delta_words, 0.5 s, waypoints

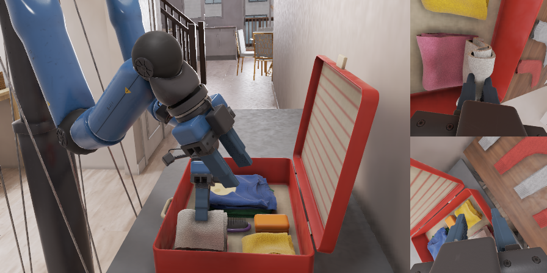R 40 254 563, 51 86 5, -50 34 -79, 42. L -27 456 758, -7 85 -52, -10 -53 -84, 14. Base. Camera 574, -1 32 95, 100 4 0

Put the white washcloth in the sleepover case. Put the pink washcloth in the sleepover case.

R right 0 L right 4 down 29 away 34 tipaway 0 close 6 B500500500
